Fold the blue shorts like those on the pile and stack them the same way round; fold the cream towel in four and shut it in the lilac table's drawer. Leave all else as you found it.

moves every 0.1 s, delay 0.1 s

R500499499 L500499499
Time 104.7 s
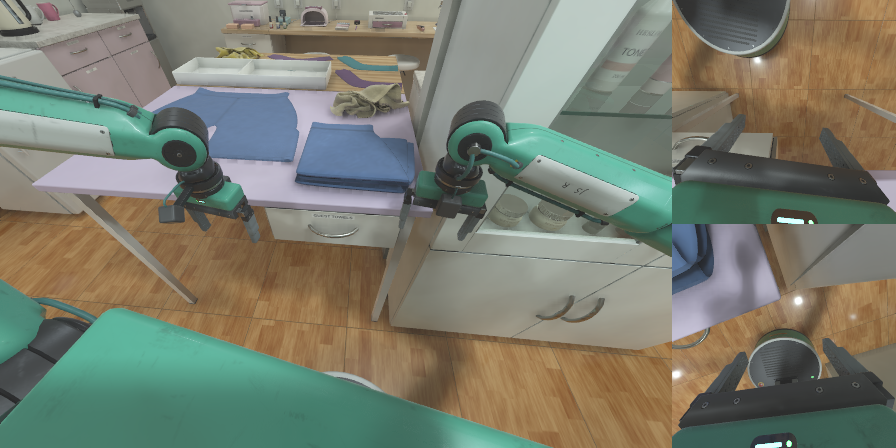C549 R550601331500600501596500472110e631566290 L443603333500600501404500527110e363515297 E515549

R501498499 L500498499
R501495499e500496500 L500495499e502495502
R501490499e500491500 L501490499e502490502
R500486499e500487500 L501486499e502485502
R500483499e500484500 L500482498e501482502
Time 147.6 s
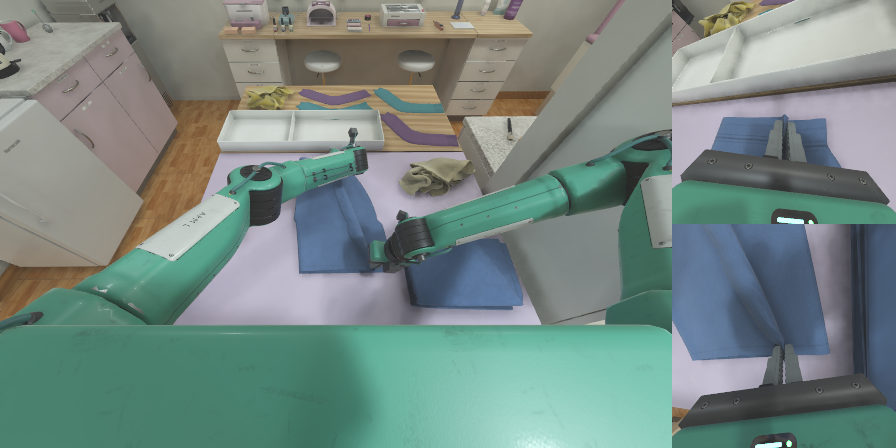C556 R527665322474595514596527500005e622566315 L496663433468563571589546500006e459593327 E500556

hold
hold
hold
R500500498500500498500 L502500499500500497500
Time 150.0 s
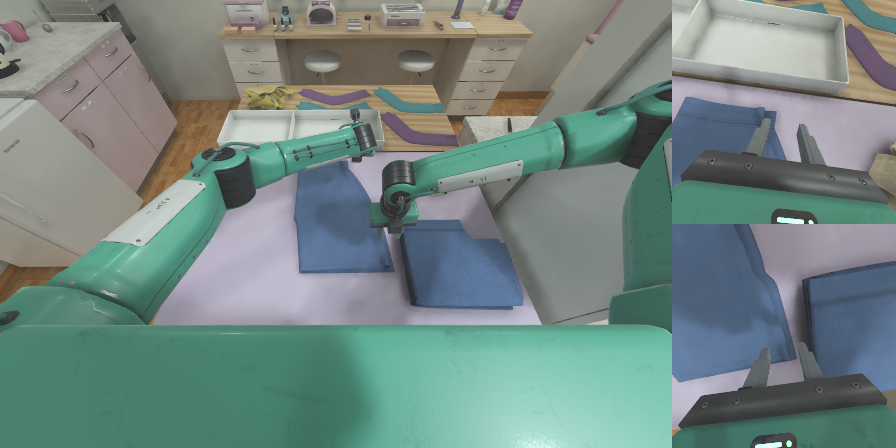C556 R536646338508600500600492501040e613550321 L515646425499576565600502499040e444586332 E500556

hold
hold
hold
L499499499500500499500
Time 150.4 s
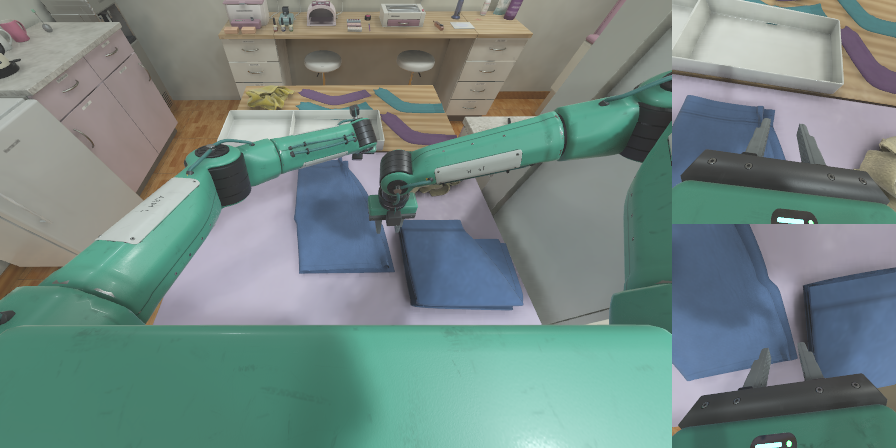C556 R535644339508600500600492501040e612549322 L516645424500576565600501499040e443585332 E500556

hold
R498499499
R497499499
hold
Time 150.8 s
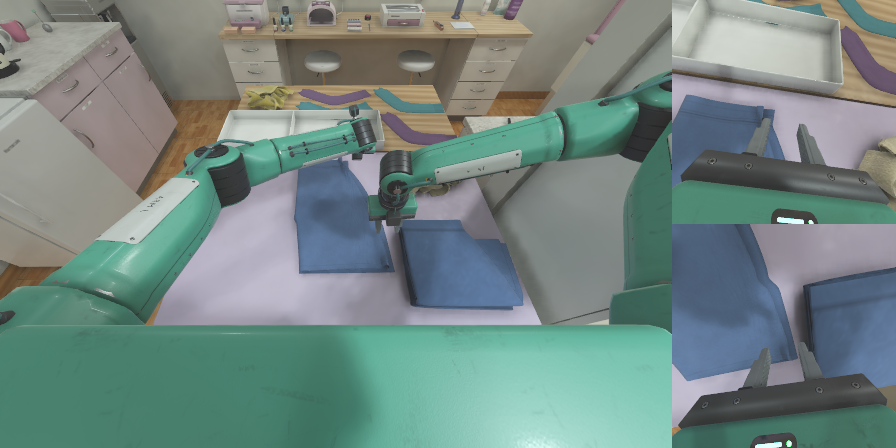C556 R535644339508600500600492501040e612549322 L516645424500576564600500499040e443585332 E500556

hold
hold
L483511508501500500500
L468523518502500500500
L460528523502499500500
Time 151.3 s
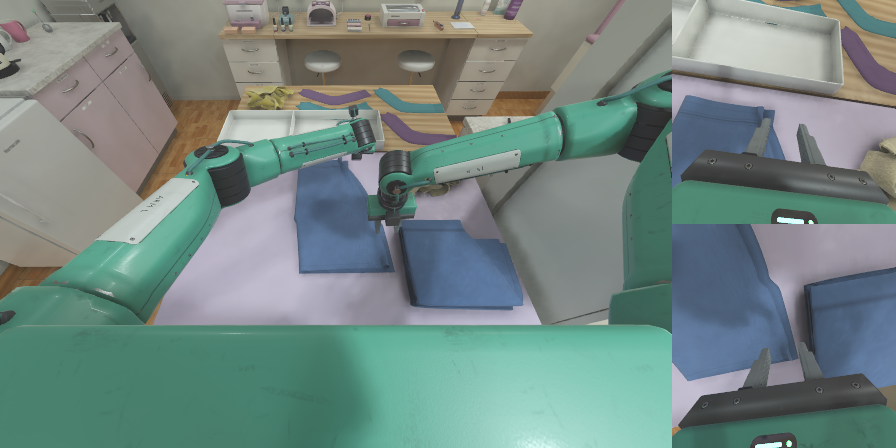C556 R535644339508600500600492501040e611549322 L511649427500576565600500499040e441588332 E500556

L464526521502500500500
L481523513502500500500
L499519505
L509517500
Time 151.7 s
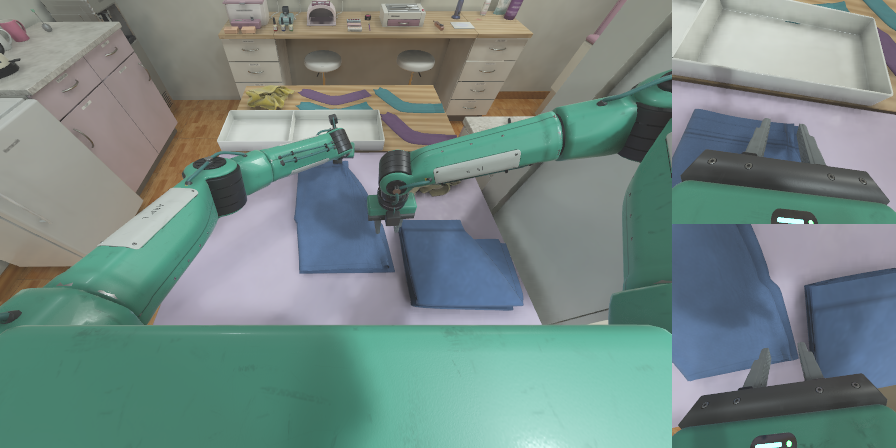C556 R535644339508600500600492501040e612549322 L500660435500574567600500500040e443593329 E500556

L510514500
L513509499
L517502499
L519498498
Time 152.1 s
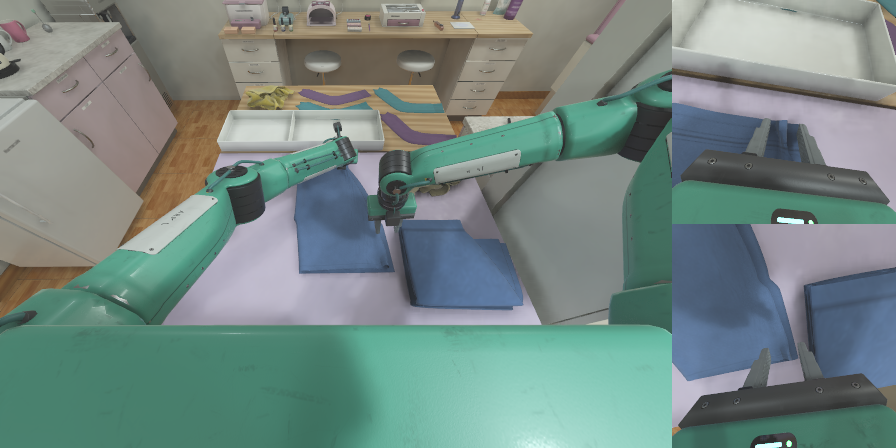C556 R535644339508600500600492501040e612549322 L505666435500574567600501500040e454595327 E500556

L520498498
L519498498
L518497497500500499503
L509491491498499499500
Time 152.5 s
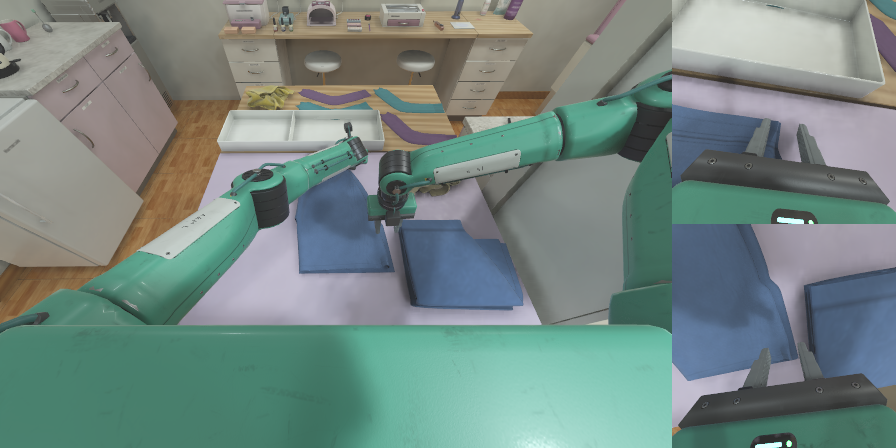C556 R535644339508600500600492501040e612549322 L514666436500574567600500500040e468594324 E500556

L499484484496498498500
L491480482496497498500e460491514
L490477479494497497500
L491472475493496497500
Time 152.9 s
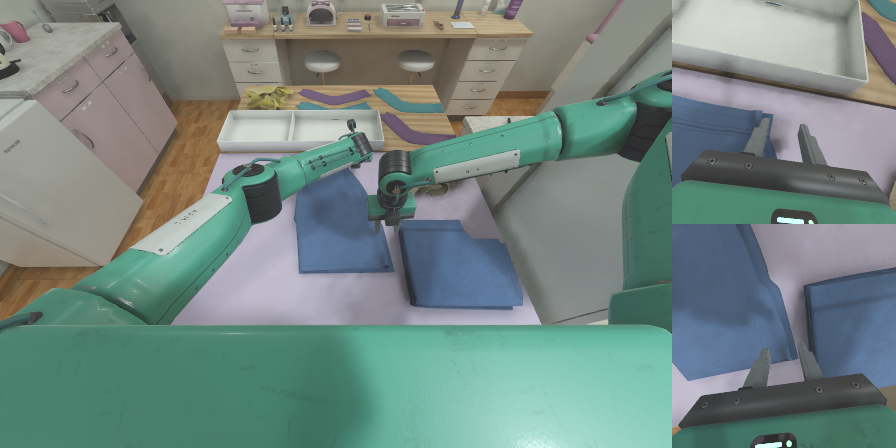C556 R535644339508600500600492501040e612549322 L515660430500578563600498503043e452591329 E500556

L494477480494497498503
L497489490
hold
L498499499
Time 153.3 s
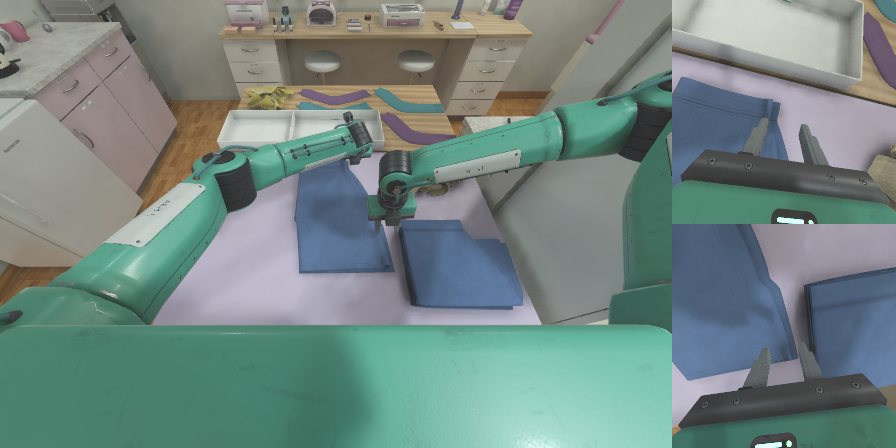C556 R535644339508600500600492501040e612549322 L513653424500582558600496506046e446588331 E500556

hold
R499499499
hold
hold
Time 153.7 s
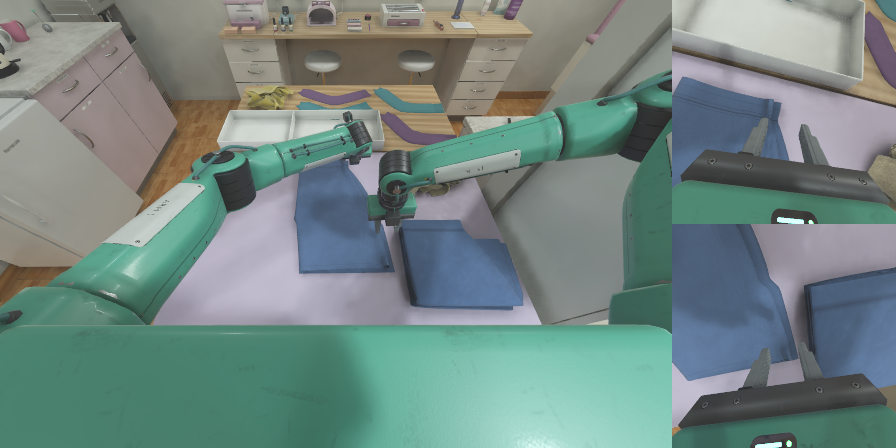C556 R535644339508600500600492501040e612549322 L513653424500582558600496506046e445588331 E500556

hold
hold
L498499499
L497499499
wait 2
R499499499500502500503 L499499498500499499500
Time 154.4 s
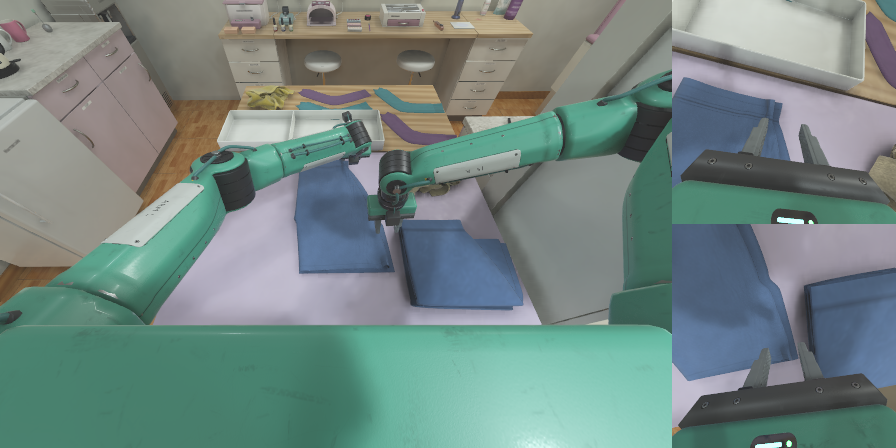C556 R535644339508600500600492501040e612549322 L513653424500582558600496506046e445588331 E500556

R499499500500508500500 L493498493498493497500
R499499501501514500503 L487496488496487495504
R498499501501517500500 L484495486495484495500
R498500502501517501503 L483496485494484495500
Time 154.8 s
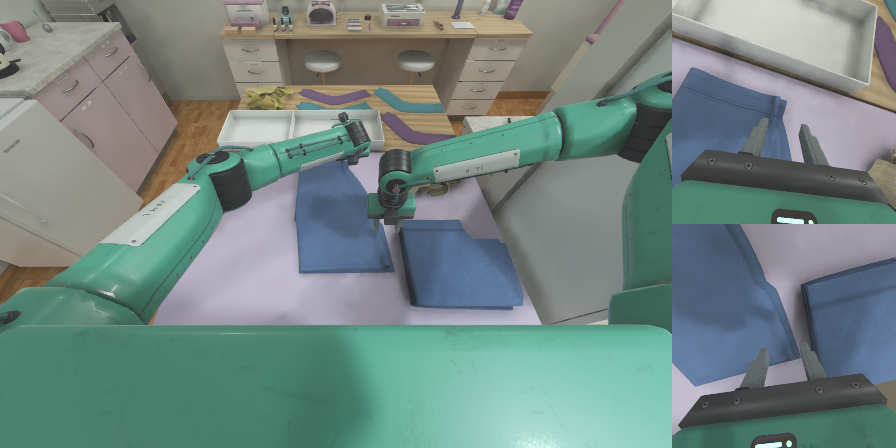C556 R535644340508600500599492486046e612549322 L509652421497584554598491519050e441589331 E500556

R498500504501517501500 L484496483494484494500
R497500506501518501500 L483496482494483494504
R496500506501518501500 L483497481494484495500
R496500506501517501505e494500503 L483498481494484495500
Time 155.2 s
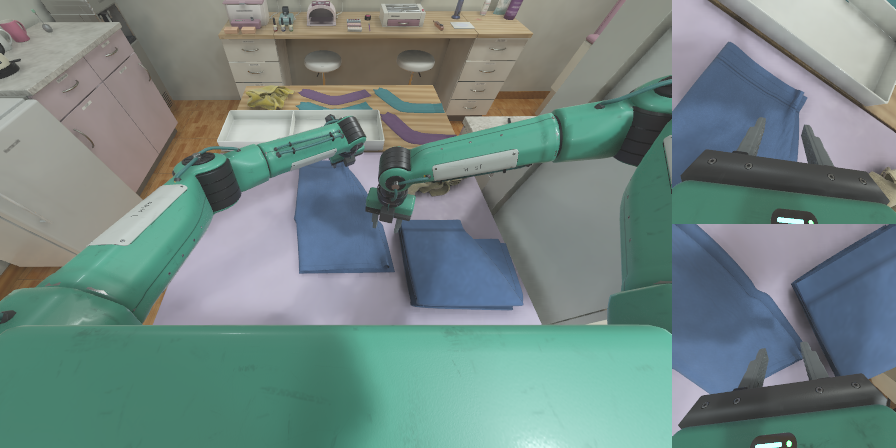C556 R534645342506600499592494461049e612551322 L503651414492589545589486544054e434590331 E500556

R496500508501517500500e495502503 L484498480495484495500
R495500509501517500500e496503503 L483498479495484494505
R495501509500518501500 L483499478494484494500
R495501510501518501505 L483498478494484495500
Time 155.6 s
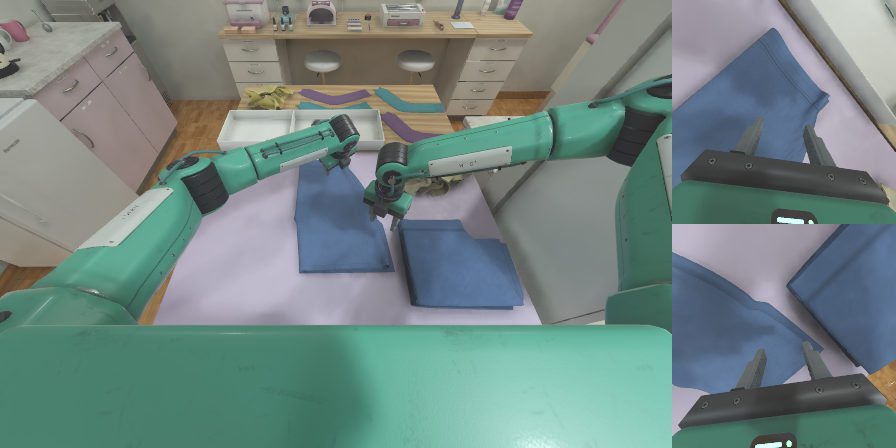C556 R532645346505600498579495438054e610552323 L496651406490593536575483564059e426592329 E500556

R495502510501517501500 L483500476494484495500
R494502511501517501503 L484499476494484494504
R494502512501517500500 L483499475494484494500
R494503512501517500500 L483499475494484495500
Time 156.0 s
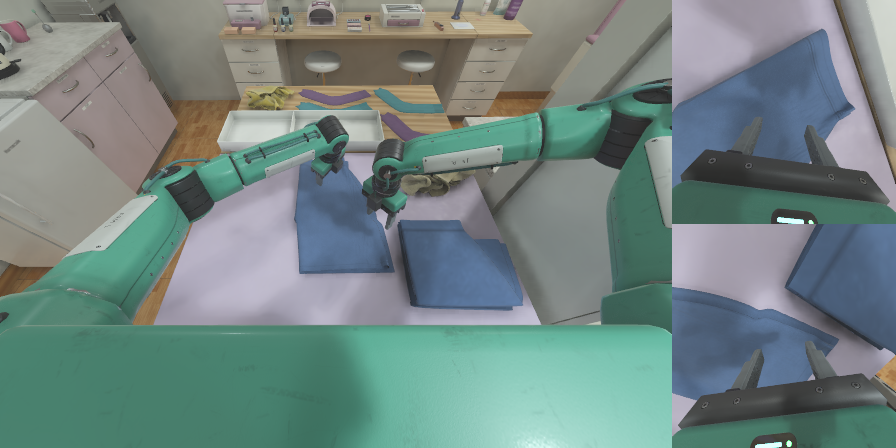C556 R530647351503600498560497420062e608554324 L489651396491596525555484582063e418596327 E500556

R494503513501518501500 L483499475494484495500e481506493
R494503513501518501505 L484499474494484495505
R494503513501517501500 L484499473494484495500
R493504513501517501503 L484500473494484494500
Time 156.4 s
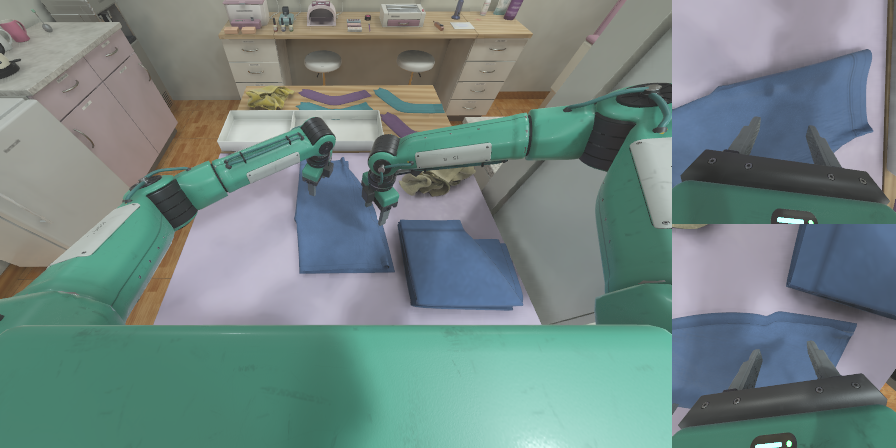C556 R528648357501600499536498407067e606556326 L482650385494599515533488594068e408599323 E500556

R493505514501517501500e489505506 L484500473495484494500
R493507514501517500500 L483502473494484495500
R492516516501517500500 L483513471493486497500
R491524516501515500500 L484523471493488499503
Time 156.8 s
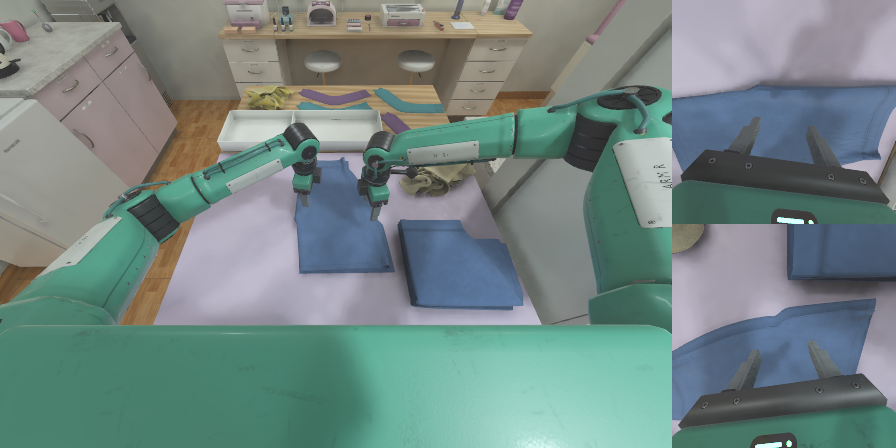C556 R525651364500600499511499401070e601559328 L475651374499600505509495599068e399605316 E500556

R494518510501509500500 L489518481496493500500
R498506503
hold
hold
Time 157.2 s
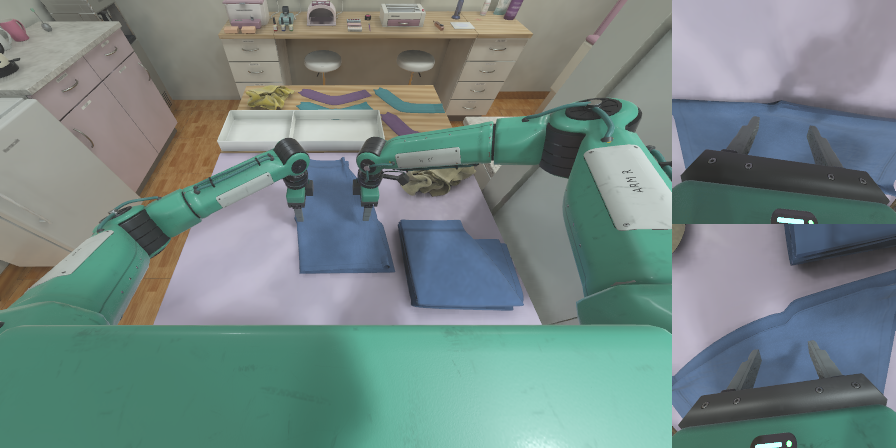C556 R523658368500600500500500400070e598563329 L471658368500600500500500600071e397608313 E500556

hold
hold
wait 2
R501499499 L501499499
hold
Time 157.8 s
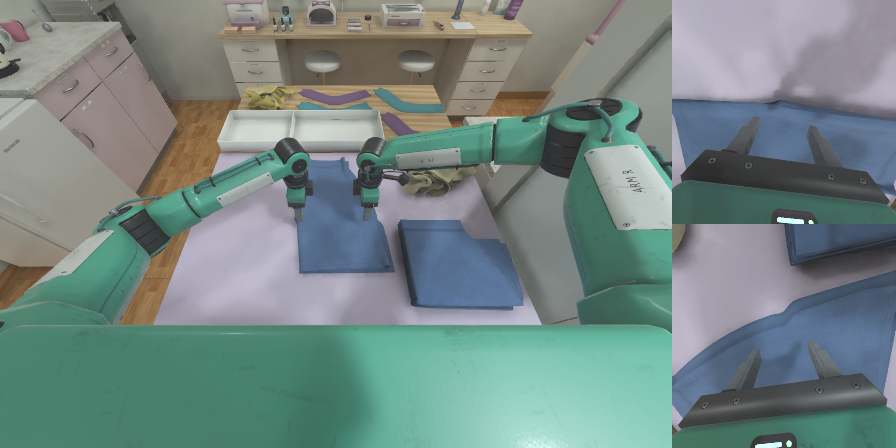C556 R523658368500600500500500400070e598563329 L471657368499600500501500600071e397608313 E500556

R501498499
hold
R500499499
hold
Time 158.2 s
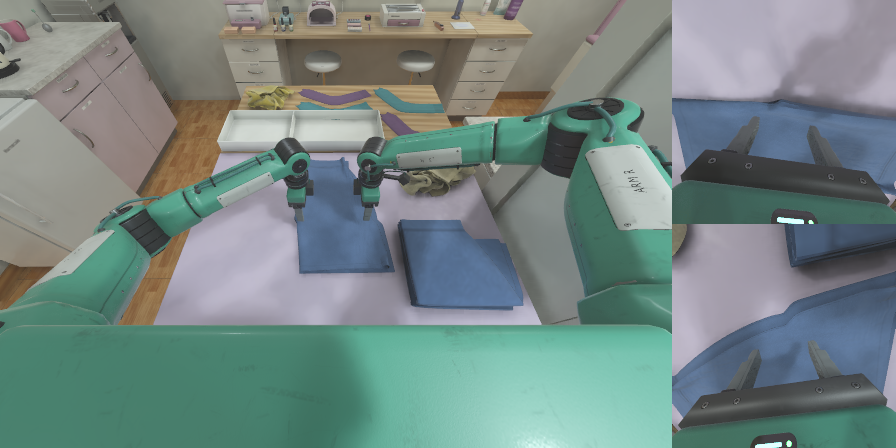C556 R523658368500600500500500400070e598563329 L471658368499600500501500600071e397608313 E500556

R500505500 L501505499
R501515501 L503515500
R501521501 L504520500
R501519501 L502518500
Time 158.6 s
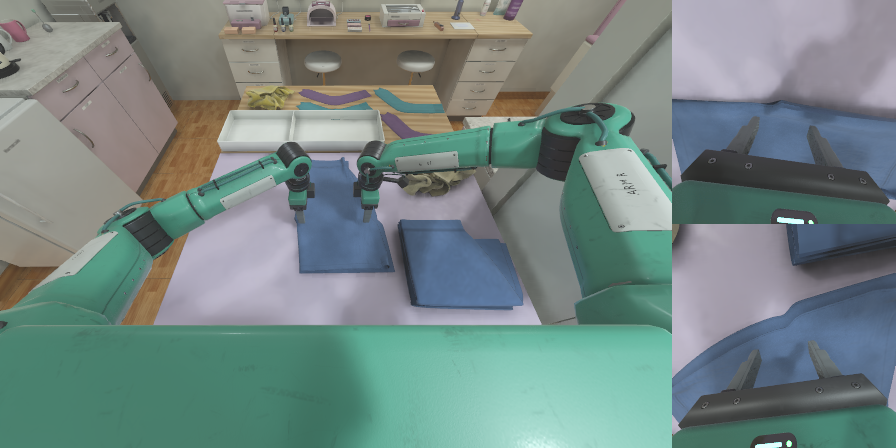C556 R524663369500600500500500400070e597566329 L472663368499600500501500600071e398610312 E500556

R500514500 L501514499
R500509499 L500510499
R500507498 L500506499
R500505499 L500504499500500500497
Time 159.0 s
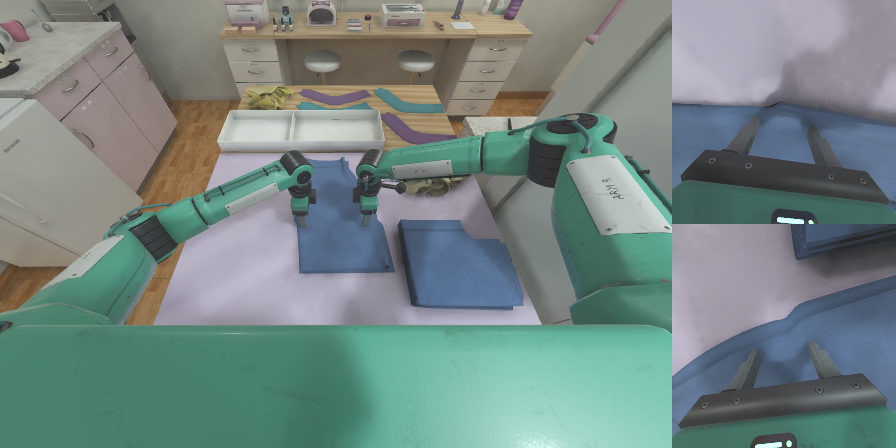C556 R524668369500600500500500400070e596569329 L472668368499600500501500600071e399611312 E500556

R500503499 L500502499
L500501499
hold
hold
hold
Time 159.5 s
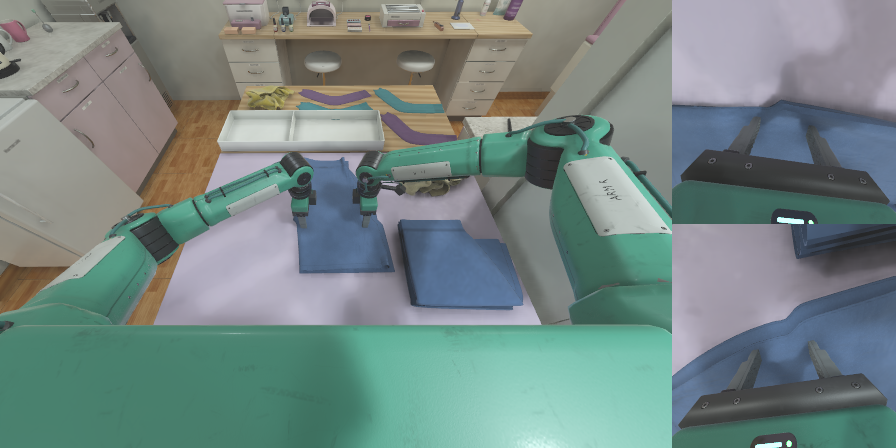C556 R524669369500600500500500400070e596570330 L472669368499600500501500600068e399612312 E500556

L500500499500500500503
hold
hold
L500499499500500500497
R501501499500500500491 L500500499500500500490
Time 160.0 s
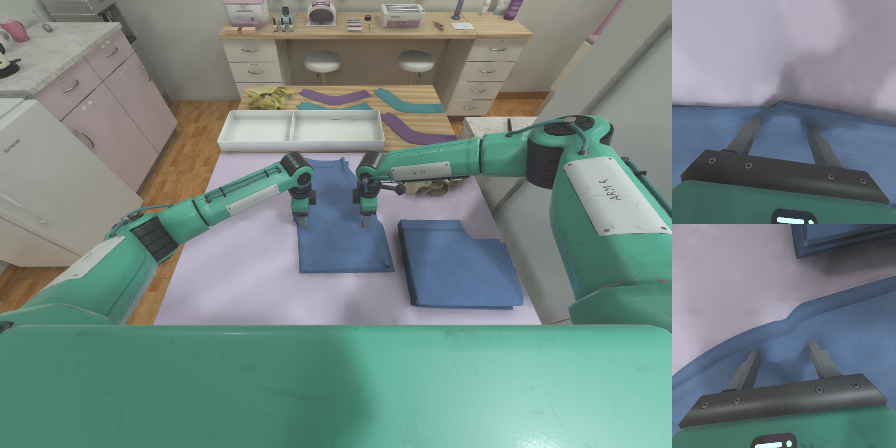C556 R524669369500600500500500400070e596570330 L472669368499600500501500600071e399612312 E500556

L500501500
R500502499500500500490 L500502500500500500493
R500502499500500500494 L500501499
hold
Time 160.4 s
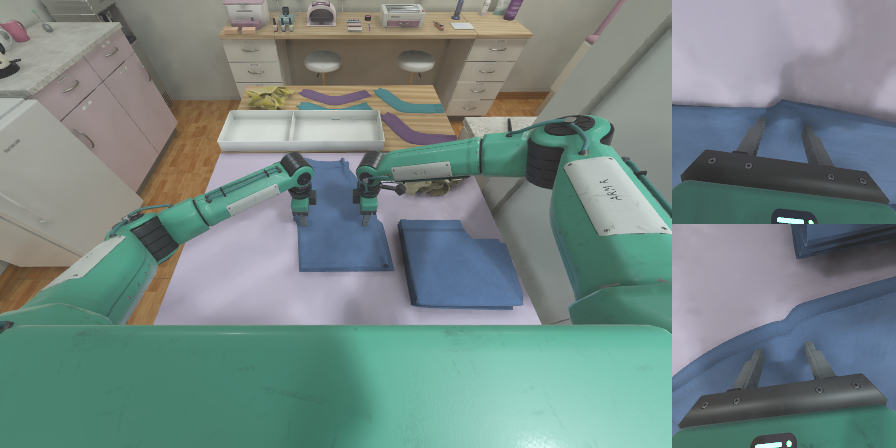C556 R524669369500600501500501400055e596570330 L472669369499600500501500600054e399612312 E500556

L500501499
R501502498499500500491 L500501499500500500493
hold
R501502499500500500500
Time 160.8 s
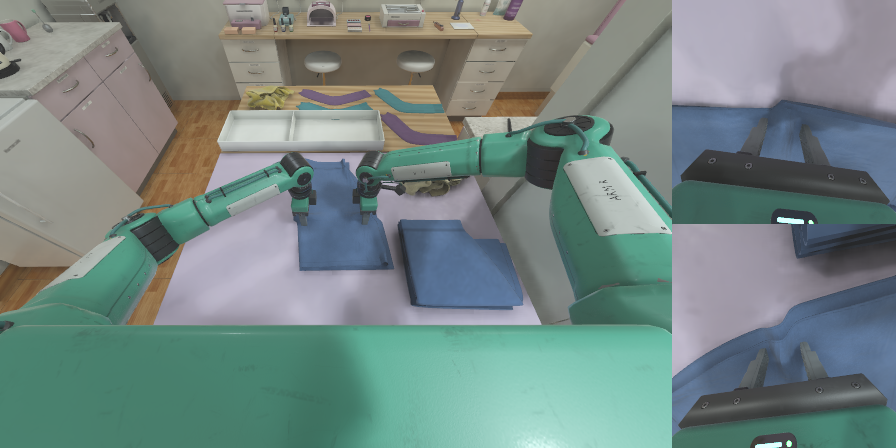C556 R524669369500600500500500400047e596570330 L473669369500600500501500600048e399612312 E500556

R501502499500500500494 L500501499500500500493
hold
hold
R501502499500500500491 L500501499500500500492
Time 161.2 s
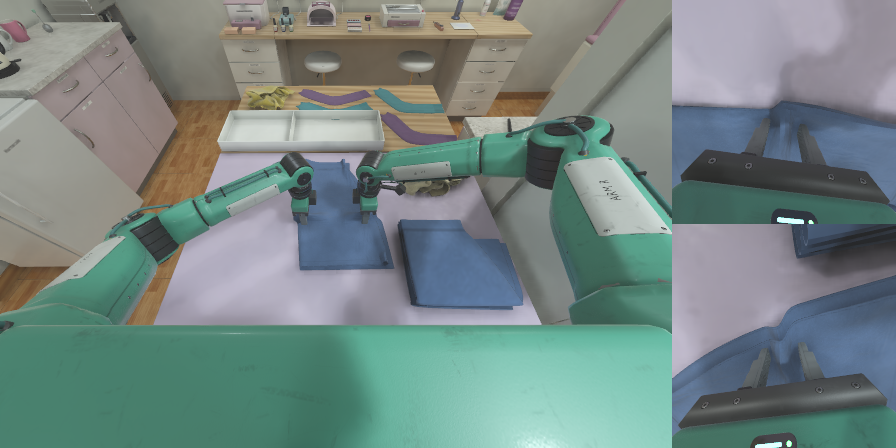C556 R524669369499600500500500400041e596570330 L473669369500600500501500600041e399612312 E500556

hold
hold
R501502498500500500493 L500501499500500500493
hold
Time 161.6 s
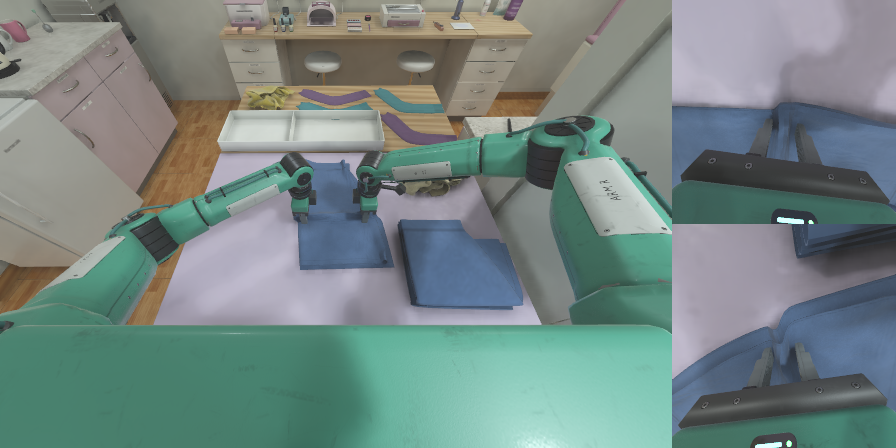C556 R524669369499600500501500400027e596570330 L473669369500600501501499600027e399612312 E500556

hold
R501502499500500499492 L500501499500500500492
hold
hold
